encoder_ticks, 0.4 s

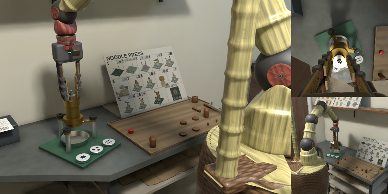R joints -36 28 25 72 0 55 25, 576 395 1011, 0 0 -100, 19 -98 0, 35. Torso joints 264. Base. Camera -429 566 1372, 85 -39 -35, -41 -91 1
1640,2361,2334,2871,2048,2673,2332,35,264,0,0,2048

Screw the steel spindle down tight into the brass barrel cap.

1640,2361,2334,2871,2047,2674,2333,0,264,0,0,2048
